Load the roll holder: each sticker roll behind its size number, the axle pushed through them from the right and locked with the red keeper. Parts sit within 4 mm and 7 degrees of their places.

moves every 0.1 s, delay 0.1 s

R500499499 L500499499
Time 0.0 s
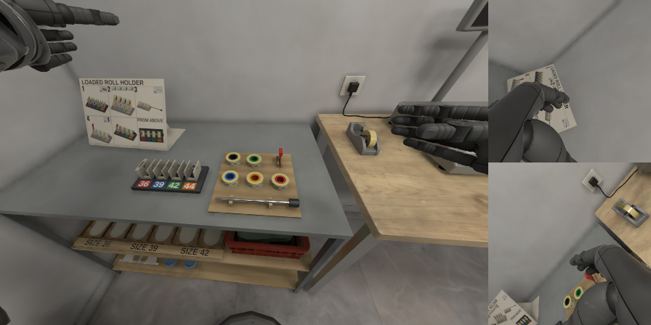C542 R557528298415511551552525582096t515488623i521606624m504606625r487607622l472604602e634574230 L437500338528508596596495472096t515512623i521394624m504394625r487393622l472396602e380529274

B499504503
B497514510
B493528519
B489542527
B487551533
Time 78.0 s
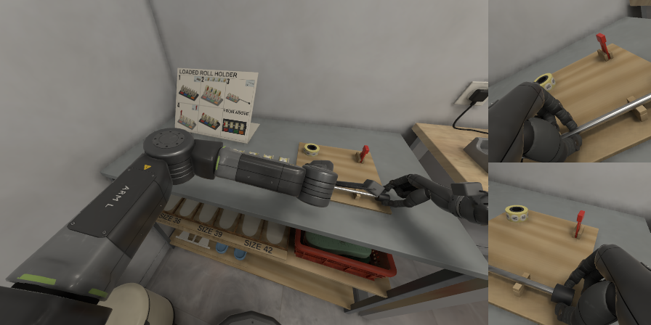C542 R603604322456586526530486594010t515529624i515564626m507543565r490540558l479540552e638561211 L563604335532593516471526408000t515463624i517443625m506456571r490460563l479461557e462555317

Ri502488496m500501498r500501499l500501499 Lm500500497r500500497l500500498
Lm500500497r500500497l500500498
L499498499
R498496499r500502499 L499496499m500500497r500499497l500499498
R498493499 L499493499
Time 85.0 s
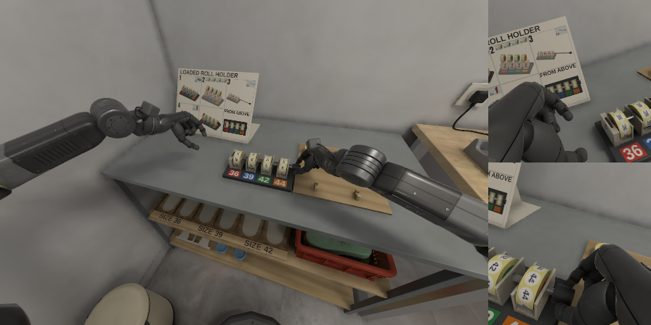C542 R544599352456586526529486595011t515528624i515564625m507544563r490543556l478541551e617572263 L459575361550586509471526408025t515482624i515425625m507457574r490459566l479461560e377551276

R495499501 L472508503500500499500
R498499500 L484506501
L494503499
L499500499
R499499499
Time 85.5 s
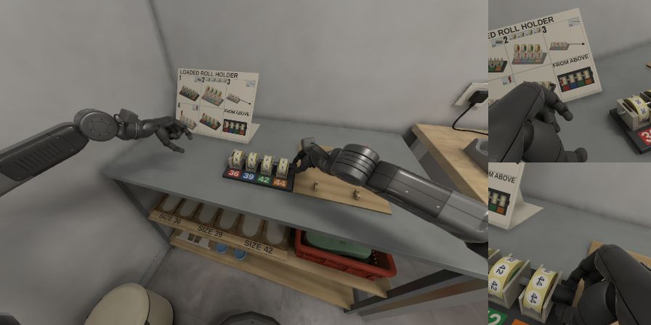C542 R542599352456586526529486595011t514528624i515564625m507544563r490543556l478541551e616573265 L450578362551586508471526408025t515482624i515425625m507457574r490459566l479461560e374553272

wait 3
L501499499
L502499499
hold
hold
L501499499
Rt502513497
Rt501507499i501494499
R499499499501500501500t500501500i500499500
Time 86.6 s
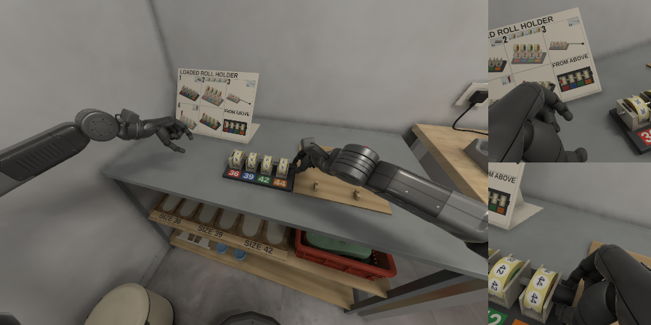C542 R542599352456586526529486595011t514528624i515564625m507544563r490543556l478541551e616573265 L451578362550586508471526408025t515482624i515425625m507457574r490459566l479461560e374553272

Rt500499500i500501500
R500500499500500500500t500498500i500501500
Rt500498500i500502500
R501499499t500497500i500502500
R501497499t501493500i500508500m500499504r500499502l500499502
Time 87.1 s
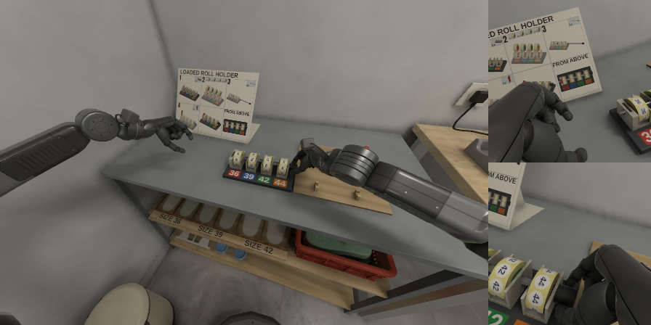C542 R542599352456586526529486595015t514526625i515567626m507544563r490543556l478541551e616573264 L451578362550586508471526408025t515482624i515425625m507457574r490459566l479461560e375553272

R501493499t501490500i500511500m500499507r500498506l500498505
R502486498m499499508r500499505l500499504
R505477497500500499500m499500506r500499503
R511472493499500499500m499500504r500500502l501499503
R520471488498500498500m500500503r500500502
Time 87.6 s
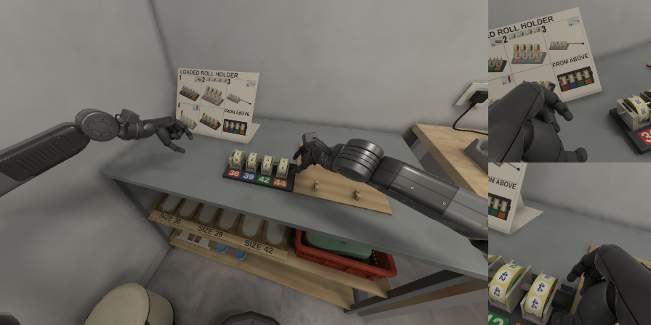C542 R543592352457587526529486595029t514516625i515578626m506543572r490541561l478540555e617568264 L451578362550586508471526408025t515482624i515425625m507457574r490459566l479461560e375553272

R530476482498501497500r500500502l501499503
R539486478497501496500r500500502
R544495475496501496500r500500502
R545502474496501496500l500500501
R545507474497501496500r500499501
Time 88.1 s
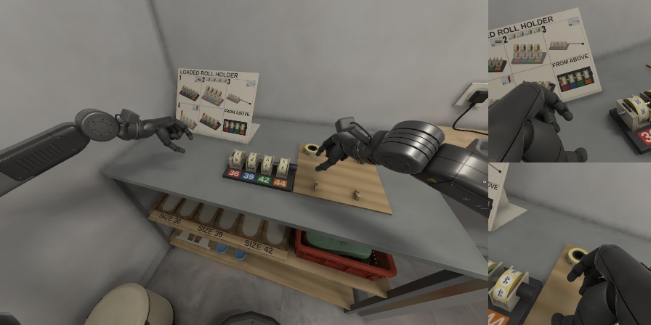C542 R562585341463590522530489595030t514516625i515578626m506543574r490541565l479539559e628563250 L451578362550586508471526408025t515482624i515425625m507457574r490459566l479461560e375553272

R544511474497501497500r500499501
R541513476497501497500
R535515480497501497500
R526513485498500497500
R517509490 L500499499
